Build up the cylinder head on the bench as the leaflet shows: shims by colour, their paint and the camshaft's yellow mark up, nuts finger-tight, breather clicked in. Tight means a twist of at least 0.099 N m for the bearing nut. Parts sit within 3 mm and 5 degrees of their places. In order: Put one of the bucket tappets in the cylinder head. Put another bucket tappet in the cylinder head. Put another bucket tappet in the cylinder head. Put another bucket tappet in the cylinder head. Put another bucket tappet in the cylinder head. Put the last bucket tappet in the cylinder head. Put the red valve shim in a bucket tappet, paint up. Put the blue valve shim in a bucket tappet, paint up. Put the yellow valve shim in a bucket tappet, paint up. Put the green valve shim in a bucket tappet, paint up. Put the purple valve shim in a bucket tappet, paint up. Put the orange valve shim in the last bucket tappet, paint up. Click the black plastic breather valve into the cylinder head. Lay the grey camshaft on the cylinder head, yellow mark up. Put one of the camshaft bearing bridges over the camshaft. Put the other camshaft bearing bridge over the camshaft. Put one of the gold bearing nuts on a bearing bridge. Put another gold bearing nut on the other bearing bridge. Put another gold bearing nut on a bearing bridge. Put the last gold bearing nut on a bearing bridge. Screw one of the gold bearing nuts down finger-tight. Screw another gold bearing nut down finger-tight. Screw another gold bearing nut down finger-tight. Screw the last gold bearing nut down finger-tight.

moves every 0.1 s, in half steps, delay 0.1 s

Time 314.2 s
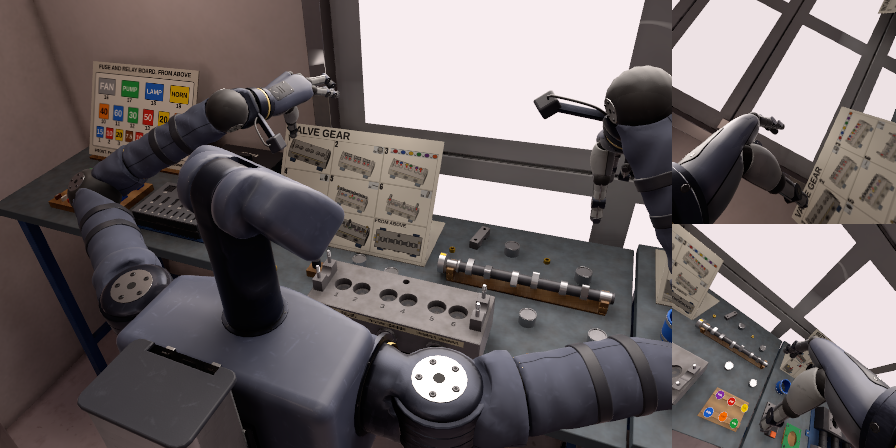C535 R591616428500600500544500590096t515488623i523606624m506606625r490540566l479539560e602630361 L479616515524575562427555461096t515512623i523394624m506394625r490460566l479461560e377627475

L439564451443478509500
L442554450450480509500
L448546450454482510500
L453540453461484511500
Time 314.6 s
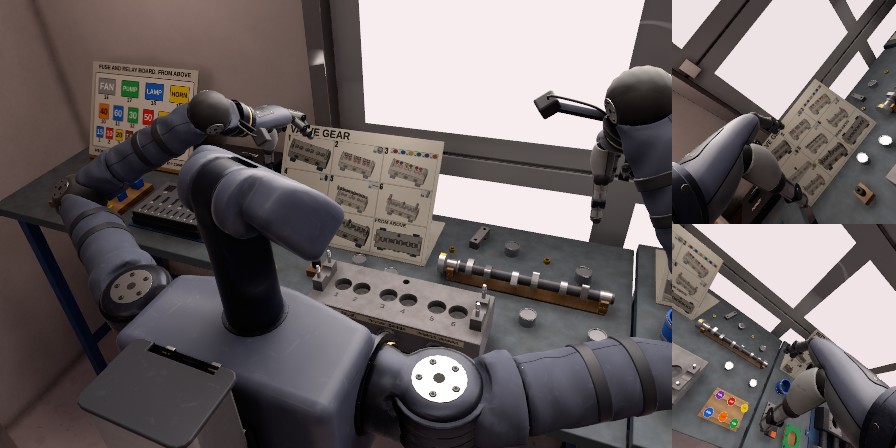C535 R591616428500600500544500590096t515488623i523606624m506606625r490540566l479539560e602630361 L465630503512595529433529431096t515512623i523394624m506394625r490460566l479461560e371627471

L459532458469488511500e492506494
L465524463473490512500
L470518470478492508500
L477512477484494508500
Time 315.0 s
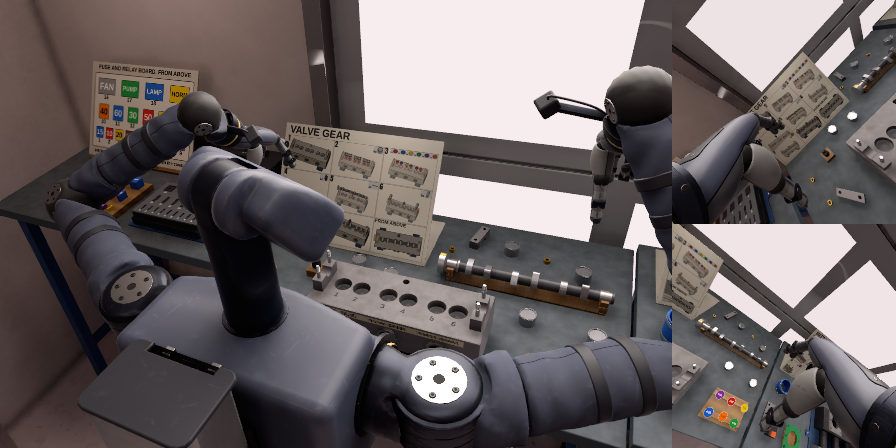C535 R591616428500600500544500590096t515488623i523606624m506606625r490540566l479539560e602630361 L456637494503600507439507421096t515512623i523394624m506394625r490460566l479461560e369628469

L485508483488496506500
L492504491
hold
L500500500500498500500
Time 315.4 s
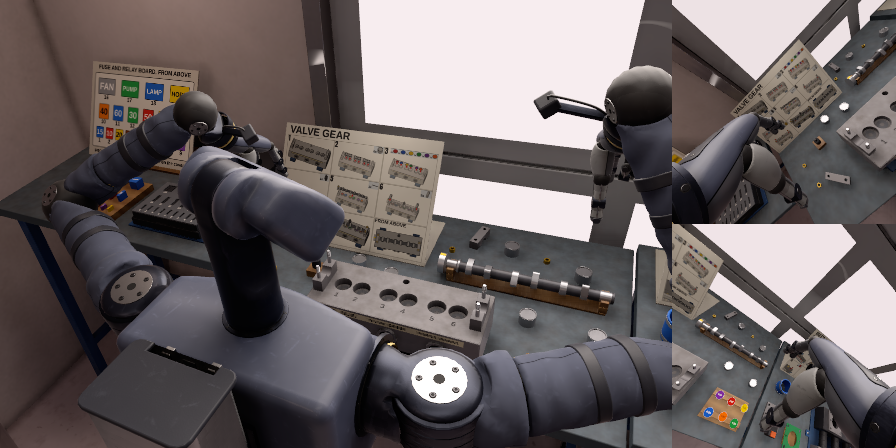C535 R591616428500600500544500590096t515488623i523606624m506606625r490540566l479539560e602630361 L453638490500600500441500419096t515512623i523394624m506394625r490460566l479461560e367628468

hold
hold
R500516523500498497500t500505501i500491501m500494500e501496493 L512512507500494500500t500499500m500501500
R499536550498496496500t500512501i500485501m500488500e500492497 L525526514500484500500
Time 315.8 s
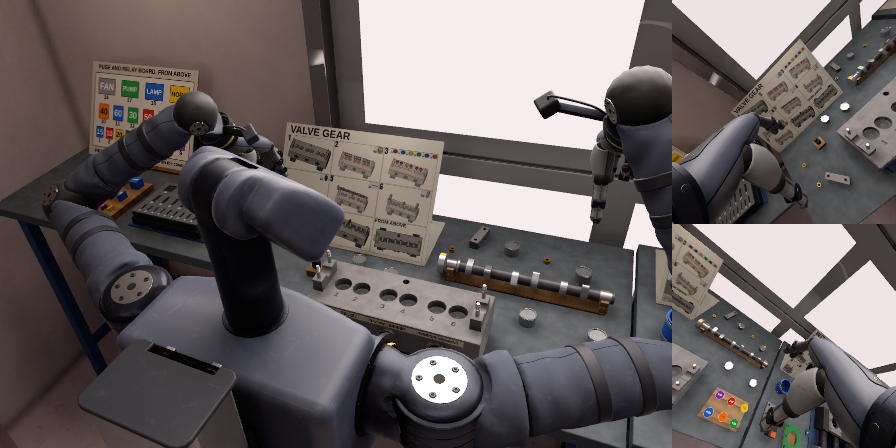C535 R591616429500600500543500590096t515488623i523605624m506606625r490540566l479539560e602630361 L454638490500600500442500418096t515512623i523394624m506394625r490460566l479461560e367628469

R501552571498494496500t500512501i501487500m500488500e499498507 L534540518500478500500
R501562584499494494500t500513500i501489500m500488500 L537546521502476501500
R500566588498492493500t500512500i500488500m500488500 L529544518500482500500
R500568588499492492500t500513500i500487500m500488500 L518536509500492500500
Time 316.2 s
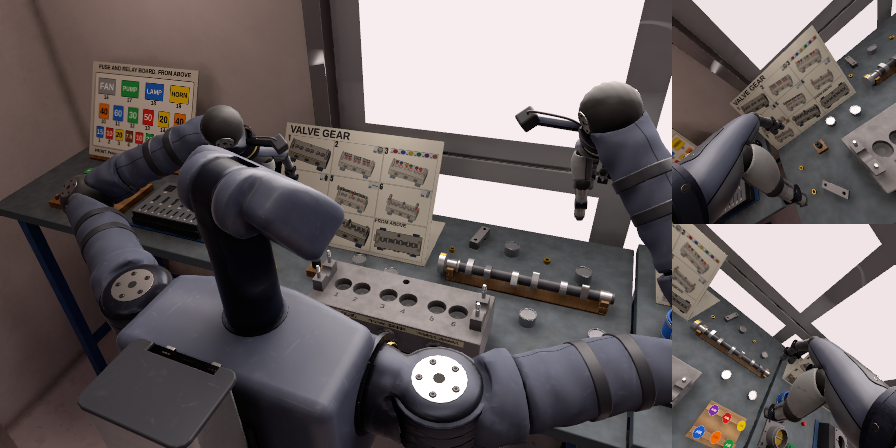C535 R591628444504600498539500592070t515504624i524587625m506590625r490540566l479539560e602630363 L461647494500600500456500410096t515511623i523394624m506395625r490460566l479461560e374629473

R498568587499492492500t500512500i500494500m500488500 L508520503
R497566586499494492500t500504500i500495500m500495500
R498568587501494493500t500503500m500495500
R498570587501492493500t500503500
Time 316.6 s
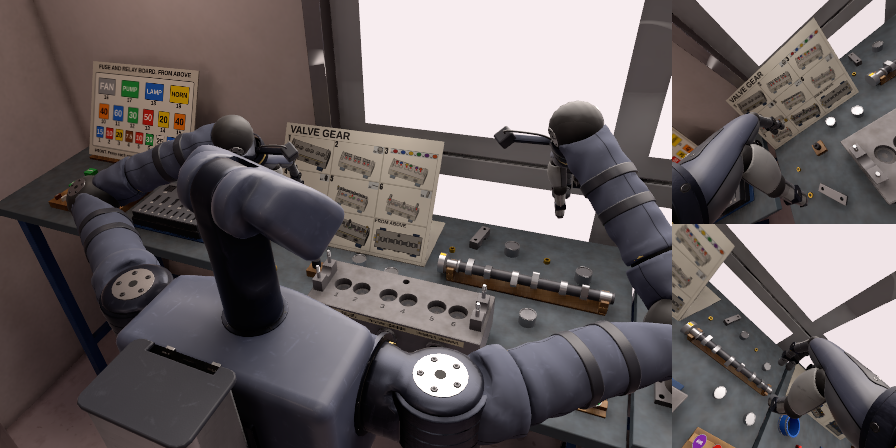C535 R591642463510599497534500594047t515515624i524577625m506578625r490540566l479539560e600635375 L462651495500600500457500410096t515511623i523394624m506395625r490460566l479461560e376631474

R500570586498492493500t500508499i500496499m500495499r500500499l500500499
R500570586498492493500t500502500i500499500m500499500r500501500l501500500
R498570584499492492500i500501500
R498572584499492492500
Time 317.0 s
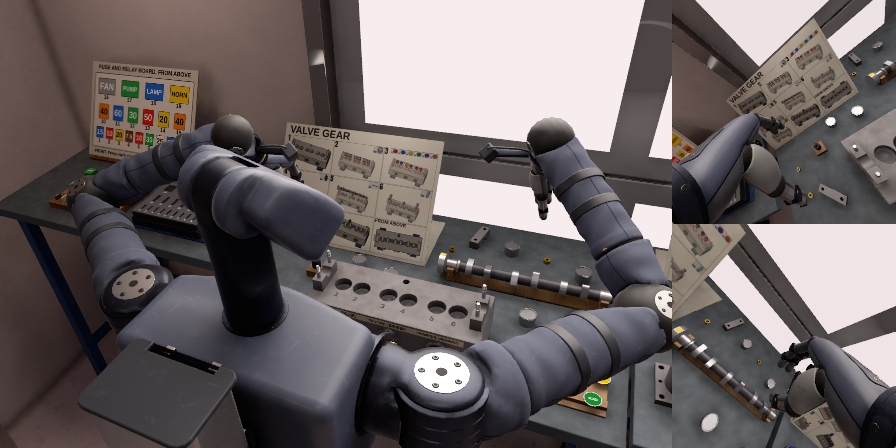C535 R591658482515599495528500596039t515520624i524574625m506575625r490540566l479539559e596640387 L462651495500600500457500410096t515511623i523394624m506395625r490460566l479461560e376631474

R499574583501494493500
R499576583501494493500
R499576580499492492500r500499500
R499578577499492492500
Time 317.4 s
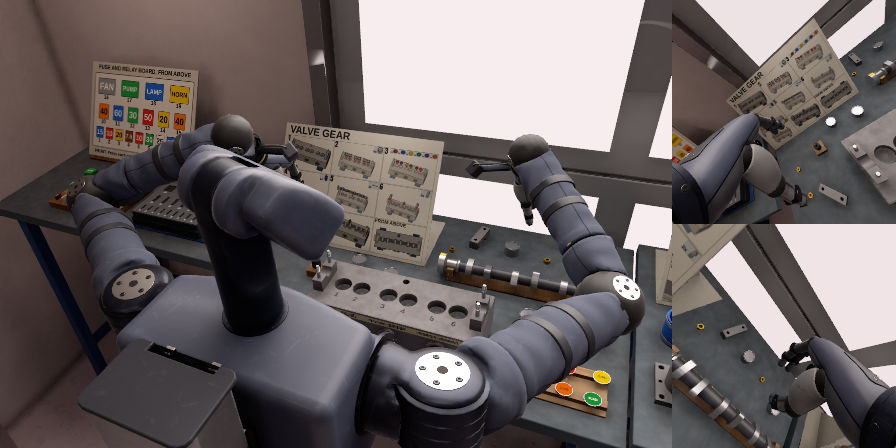C535 R591674500521598495523500597042t515518624i524575625m506575625r490541566l479539560e588645400 L462651495500600500457500410096t515511623i523394624m506395625r490460566l479461560e376631474

R499582573499492492500
R499584567501492493500
R499576550501496496500 L500500500
R500560530501498496500
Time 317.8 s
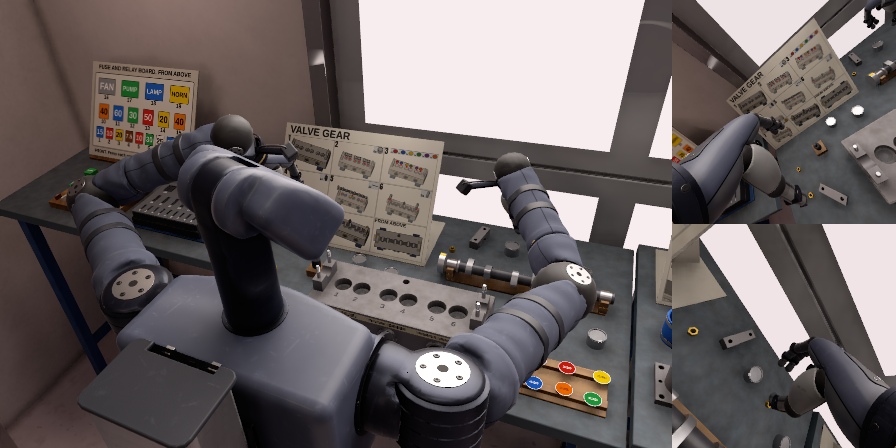C535 R591691515526597495518501598042t515518624i524575625m506575625r490540566l479539560e577650413 L462651495500600500457500410096t515511623i523394624m506395625r490460566l479461560e375631474

R500534513
R500512503
hold
hold
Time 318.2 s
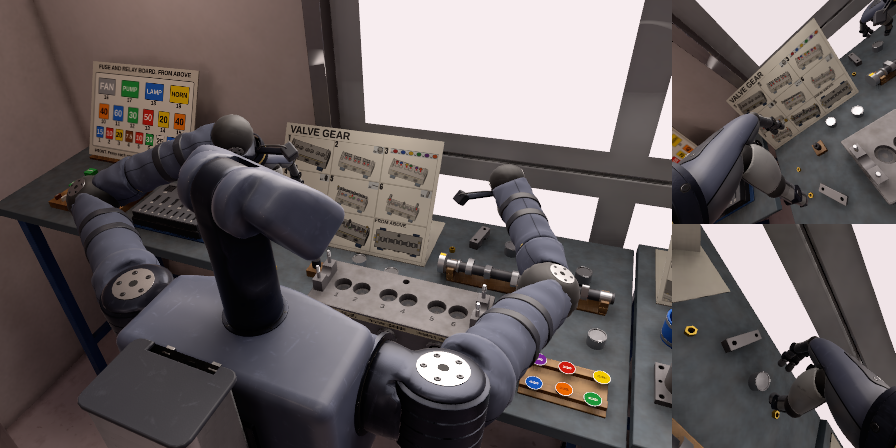C535 R591697517527596495517500599042t515518624i524575625m506575625r490540566l479539560e573653416 L462651495500600500457500410096t515511623i523394624m506395625r490460566l479461560e375631474

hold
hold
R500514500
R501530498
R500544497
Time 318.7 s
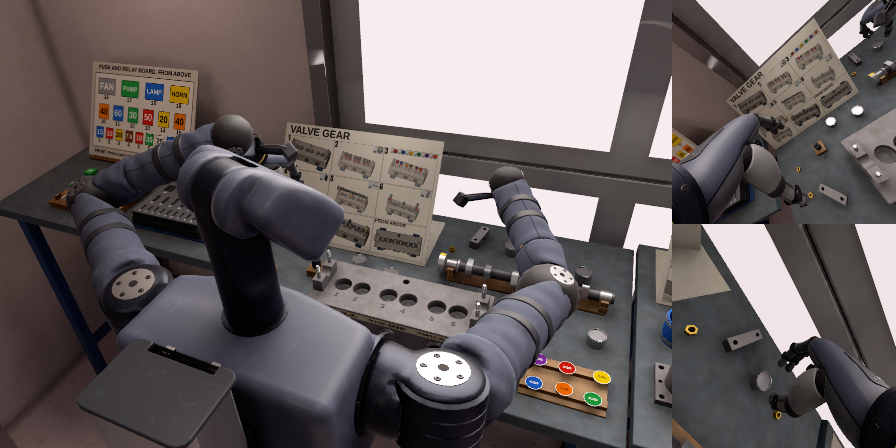C535 R591699517527596495517500598042t515518624i524575625m506575625r490540566l479539560e573654416 L462651495500600500457500410096t515511623i523394624m506395625r490460566l479461560e375631474

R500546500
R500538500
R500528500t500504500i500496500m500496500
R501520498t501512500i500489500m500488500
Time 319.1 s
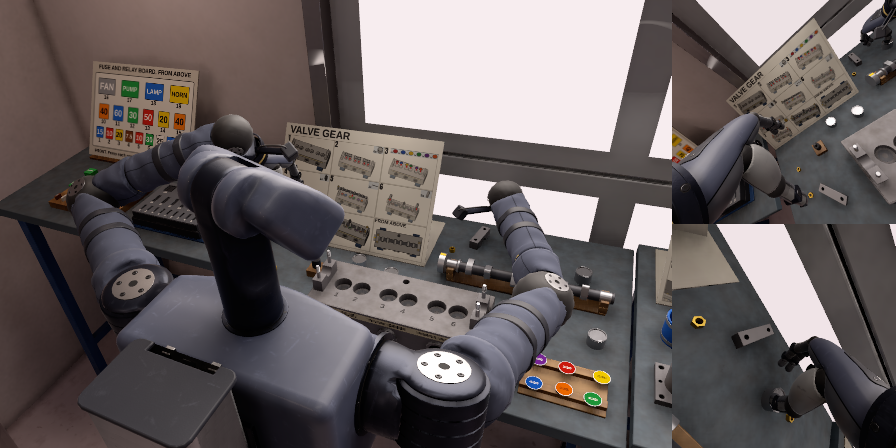C535 R591707518527596496517500599042t514518624i524575625m506575625r490540566l479539560e571658416 L462651495500600500457500410096t515511623i523394624m506395625r490460566l479461560e375631474

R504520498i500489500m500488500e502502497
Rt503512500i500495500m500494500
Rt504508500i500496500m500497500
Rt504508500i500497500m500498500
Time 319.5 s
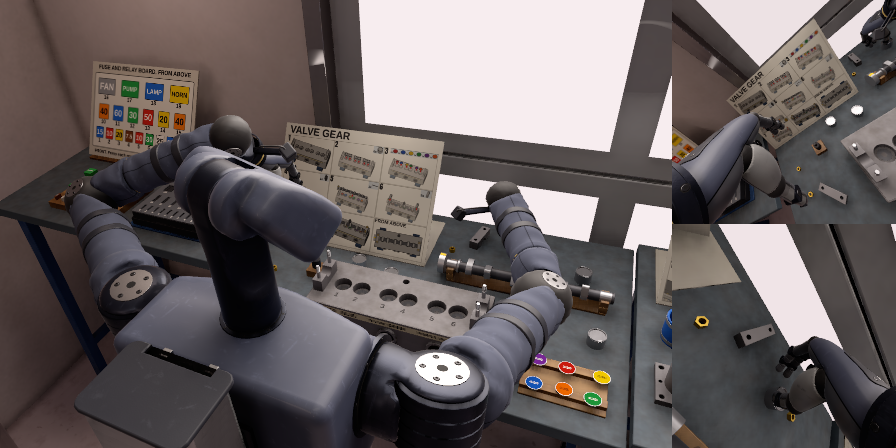C535 R590707517528596495517500598026t511524625i524565625m506564625r490540566l479539560e571657416 L462651495500600500457500410096t515511623i523394624m506395625r490460566l479461560e375631474

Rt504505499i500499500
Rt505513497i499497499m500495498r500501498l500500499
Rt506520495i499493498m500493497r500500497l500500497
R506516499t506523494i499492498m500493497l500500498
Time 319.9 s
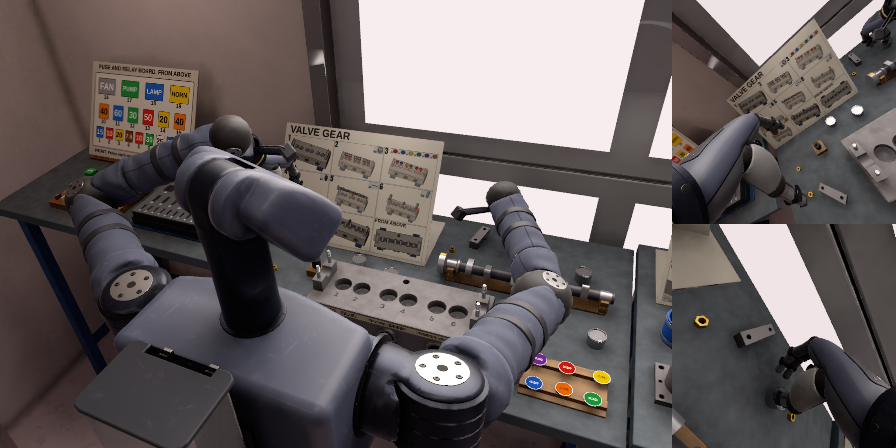C535 R590707517528596495517500598019t511527624i523561625m506559624r490540565l479539559e571657416 L462651495500600500457500410096t515511623i523394624m506395625r490460566l479461560e375631474

R507496498t504509497i500500499m500501499r500500499
R508466493503500502500t500487503i501512502m500512502r500500501l500500501
R507460491504508508500t499475505i501518502m500519503r500500502l500500502
R509474489505514516500t499479503i501515501m500515502
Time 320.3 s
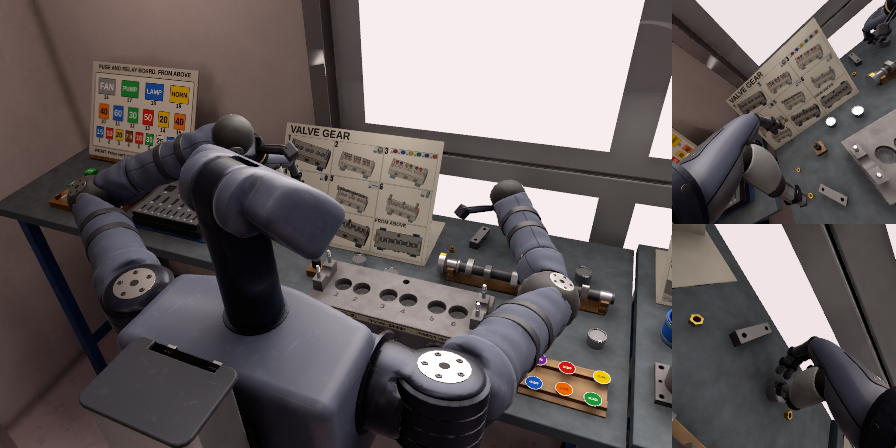C535 R592705516526596496518500598014t515535622i523564625m506563624r490540564l479539558e573657415 L462651495500600500457500410096t515511623i523394624m506395625r490460566l479461560e376631474

R510484490507520520500i500508500
R510488490507524523500m500503500
R510486490508524526500
R511484489507522523500
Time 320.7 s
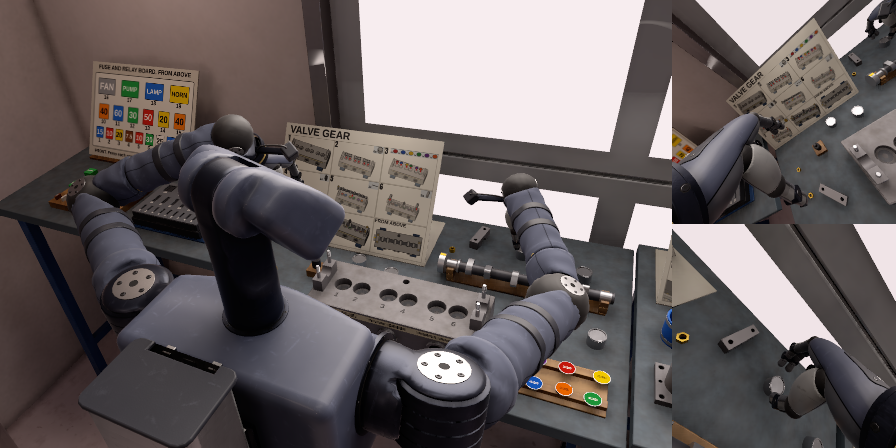C535 R593701514510600498533499594041t515519624i524575625m506575625r490540566l479539559e576656413 L462651495500600500457500410096t515511623i523394624m506395625r490460566l479461560e375631474

R512482484503514515500
R511482483502506507500
R509488489
hold
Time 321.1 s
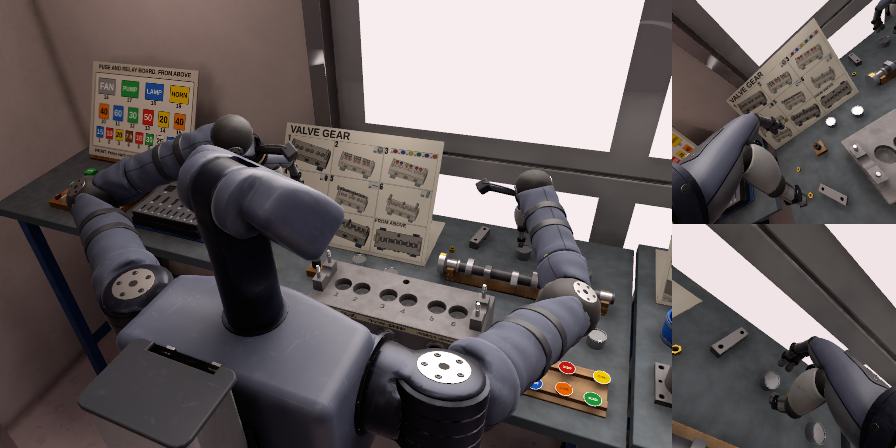C535 R595698511500600501542500591042t515518624i524575625m506575625r490540566l479539559e579656409 L462651495500600500457500410096t515511623i523394624m506395625r490460566l479461560e375631474

hold
hold
R500498500
R500500500
R507510508
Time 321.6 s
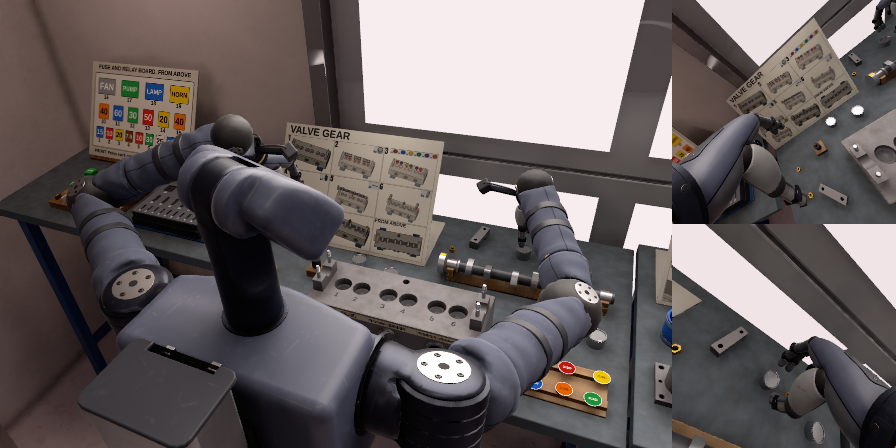C535 R595698511500600500542500591042t515518624i524575625m506575625r490540566l479539559e579656409 L462651495500600500457500410096t515511623i523394624m506395625r490460566l479461560e375631474

R511522516498500499500
R507526513
R502528507
R502532501
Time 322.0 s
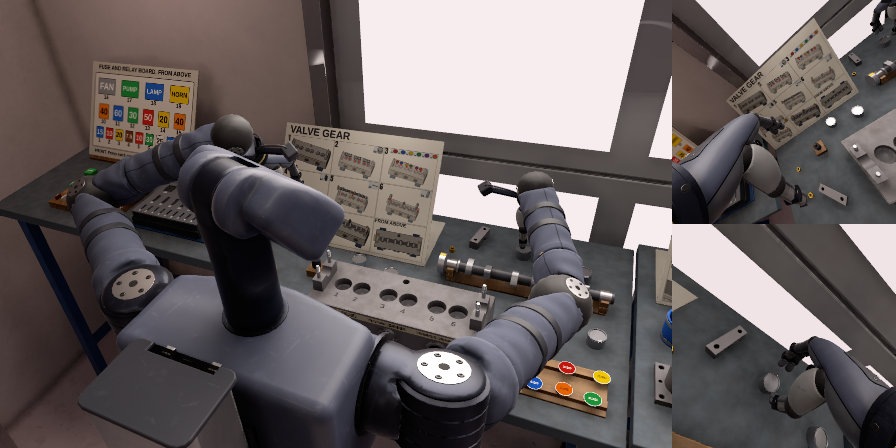C535 R597701514500600500542500591042t515518624i524575625m506575625r490540566l479539559e576656412 L462651495500600500457500410096t515511623i523394624m506395625r490460566l479461560e375631474

R500534500
R501530498
R500524500t500504500i500497500m500497500
R500512500t500512500i500489500m500488500
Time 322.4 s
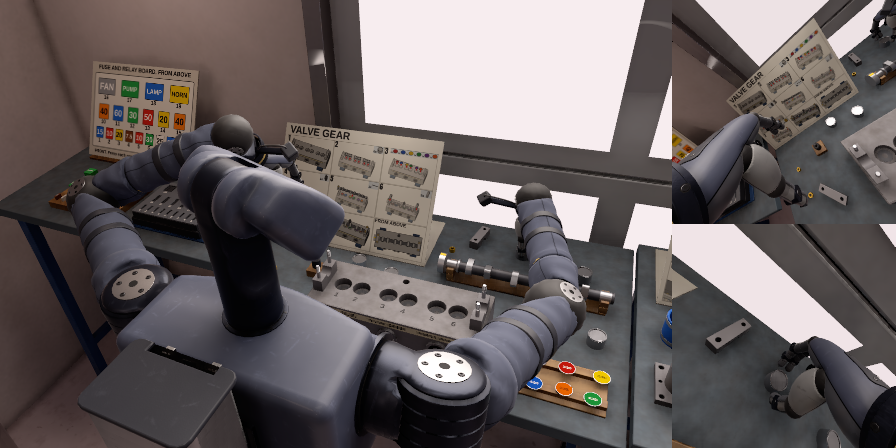C535 R597708514500600500542500591042t515518624i524575625m506575625r490540566l479539559e575659412 L462651495500600500457500410096t515511623i523394624m506395625r490460566l479461560e375631474

R500506500t500512500i500489500m500488500
Rt500501500i500498500m500499500
Rt501506498m500500498r500500499l500500499
Rt502514496i499498498m500496497r500500497l500500497
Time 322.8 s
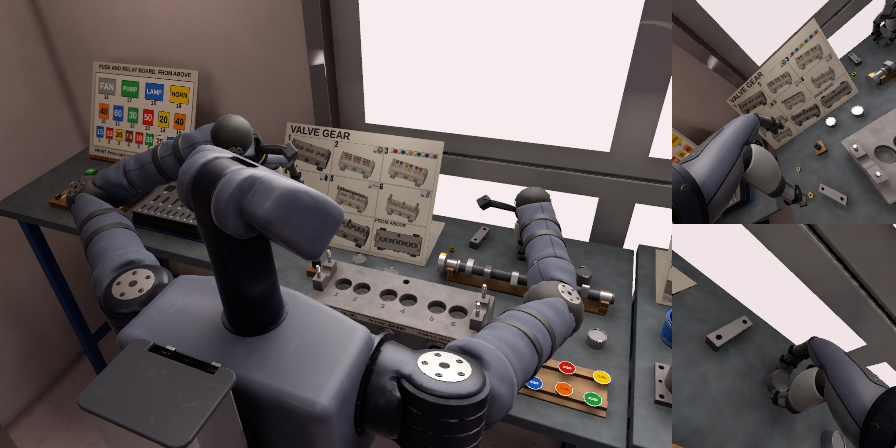C535 R597710514500600500542500591030t515524625i524568626m506569626r490540566l479539559e574660412 L462651495500600500457500410096t515511623i523394624m506395625r490460566l479461560e375631474

Rt502518495i499493498m500492497
Rt501515496r500500497l501501497
Rt501517496i499490498m500489497r500500497l501501498
R498496499l501501498
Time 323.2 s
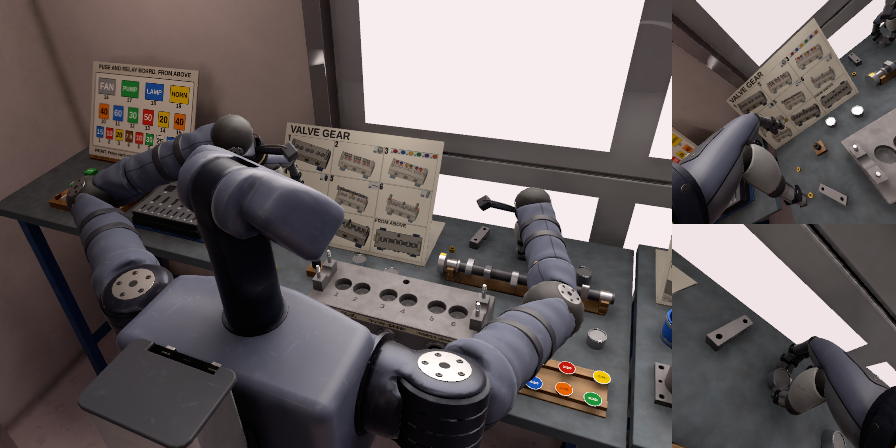C535 R597710514500600500542500591028t515526624i524569625m506570625r491540562l479540556e574660412 L462651495500600500457500410096t515511623i523394624m506395625r490460566l479461560e375631474

R494474495r500500497l500500498
R486448492t501518495i499492498l500500498e521480486
R464432477r499501497l500500498e535480471
R437432461
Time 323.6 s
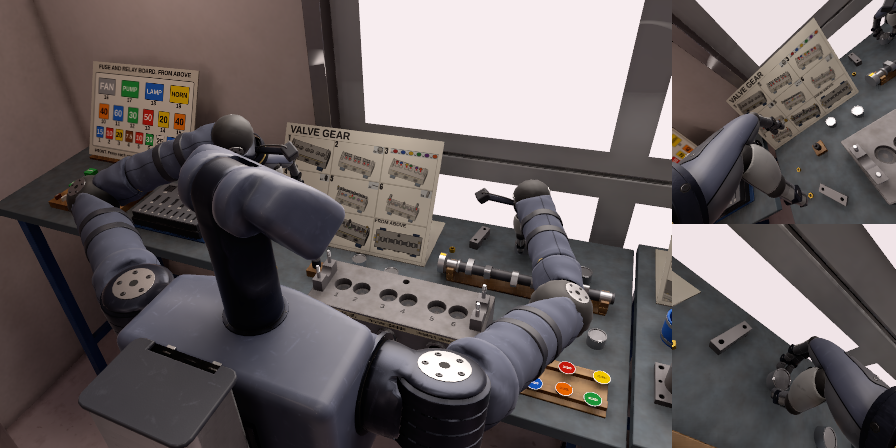C535 R595703512500600500542500591028t515526624i524568625m506569625r491540559l479540553e577658411 L462651495500600500457500410096t515511623i523394624m506395625r490460566l479461560e375631474

R422444450
R415452447r500501499l500501499
R412460444
R409466445
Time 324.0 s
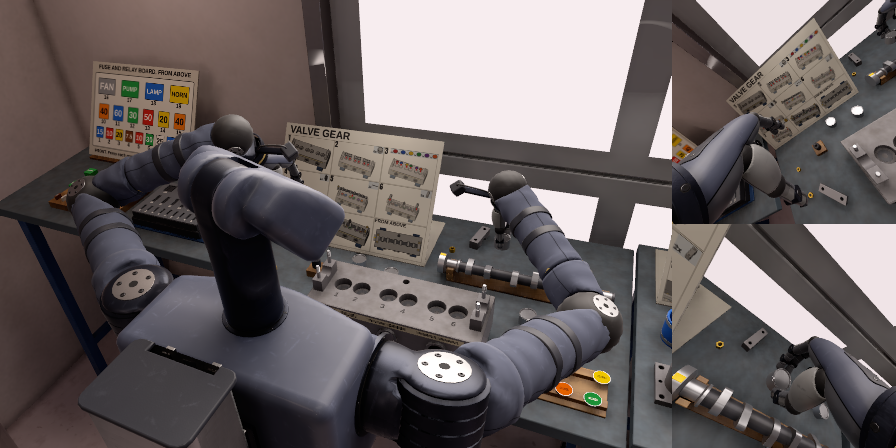C535 R578691502501600500542499591028t515526624i524568625m506569625r490541557l479541552e584657402 L462651495500600500457500410096t515511623i523394624m506395625r490460566l479461560e375631474

R407470443r500501499l500501499e510496487
R407472443e506496492
R407474443e499498502
R404478444e494502508
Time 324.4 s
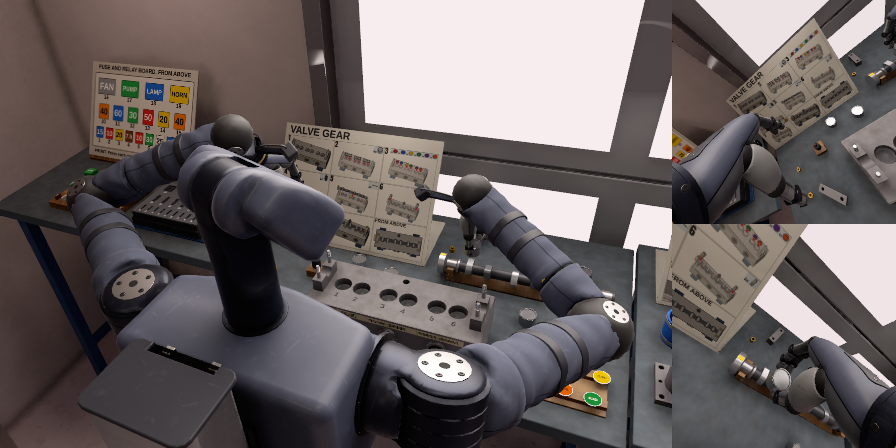C535 R558685489501600500542499591028t515526624i524568625m506569625r490542556l478542551e587657399 L462651495500600500457500410096t515511623i523394624m506395625r490460566l479461560e375631474

R404480444e489500517
R404482444e484502523
R404486441e478504528
R404488441e474502533
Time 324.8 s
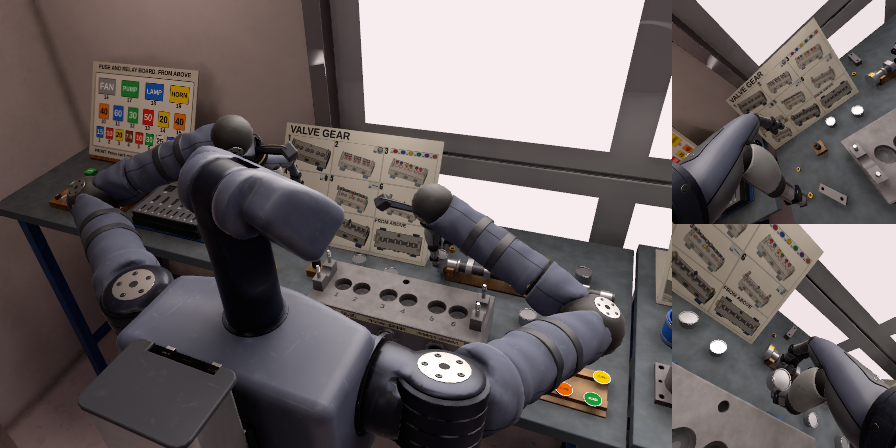C535 R538681477501600500542499591028t515526624i524568625m506569625r490542556l478542551e585658401 L462651495500600500457500410096t515511623i523394624m506395625r490460566l479461560e376631474

R403494443e474480540
R404498444e476456544
R421510454e482452537
R443520466e484458528
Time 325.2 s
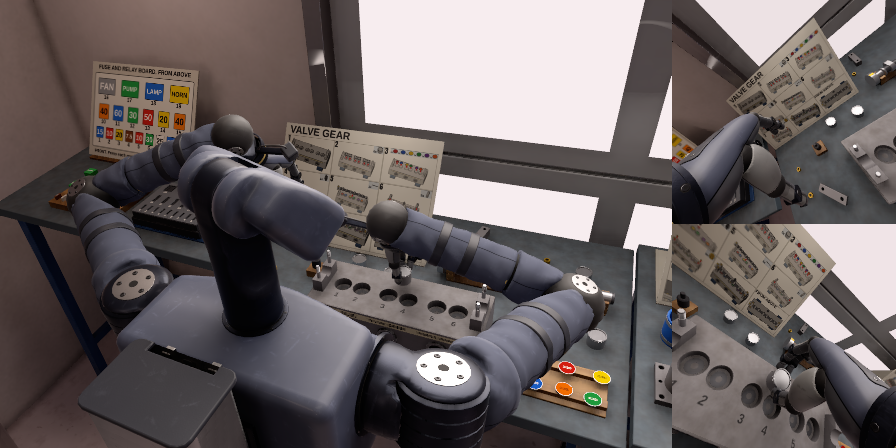C535 R518680464501600500542499591028t515526624i524568625m506569625r490542556l478542551e580654409 L462651495500600500457500410096t515511623i523394624m506395625r490460566l479461560e376631474

R469516481e487474517
Re495490506
hold
hold
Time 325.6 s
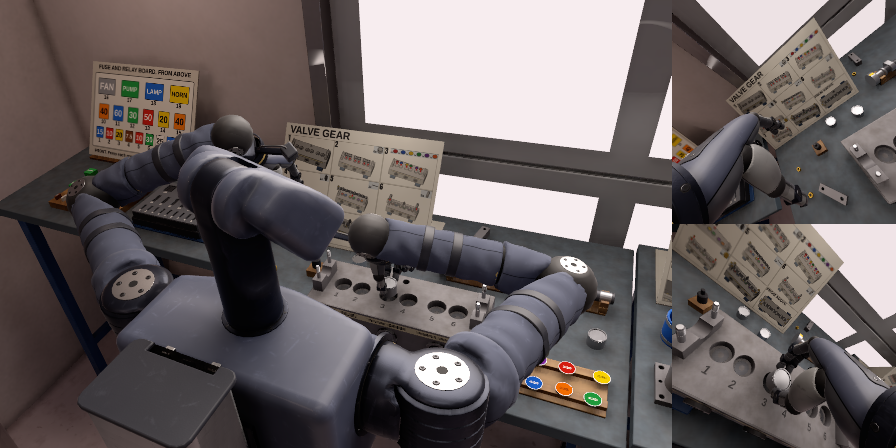C535 R512683461500600500542500591028t515526624i524568625m506569625r490542556l478542551e577648413 L462651495500600500457500410096t515511623i523394624m506395625r490460566l479461560e375631474

hold
hold
R500508500e497496500
R499516502e500492500
R499516502e500492500 L500500500
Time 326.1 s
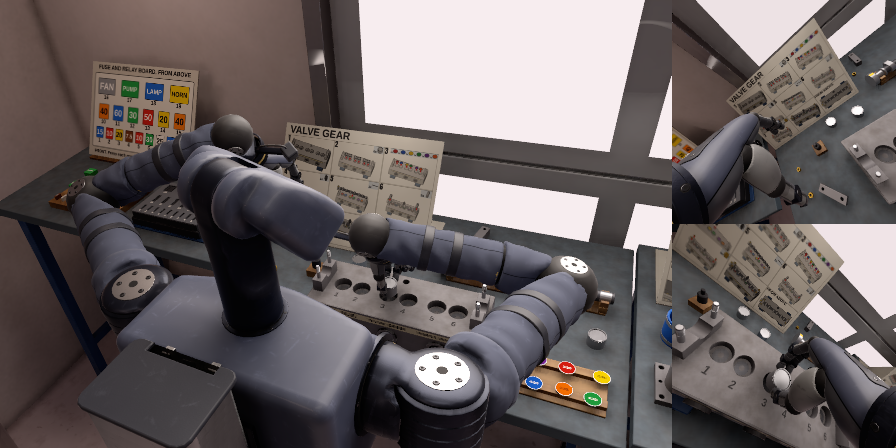C535 R512683461500600499542500591028t515526624i524568625m506569625r490542556l478542551e577648413 L462651495500600500457500410096t515511623i523394624m506395625r490460566l479461560e375631474

R500514500e500490500
R501514498e501494498
R500516500
hold
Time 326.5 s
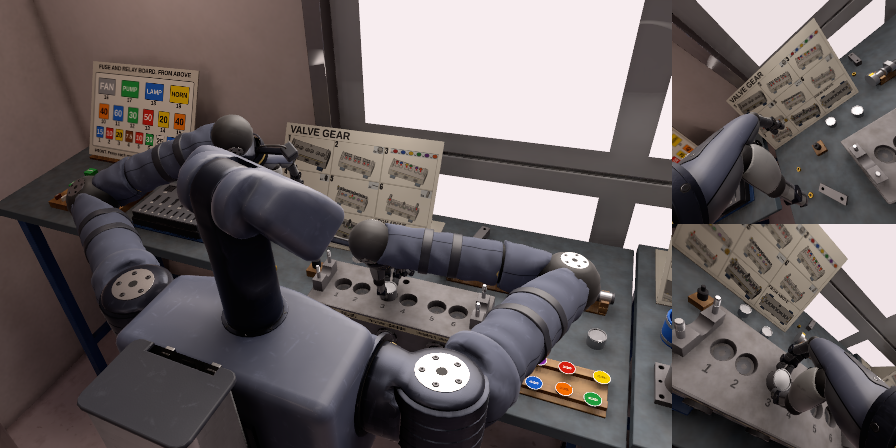C535 R512686461500600500542500591028t515526624i524568625m506569625r490542556l478542551e578646413 L462651495500600500457500410096t515511623i523394624m506395625r490460566l479461560e375631474

R500502500
hold
hold
hold
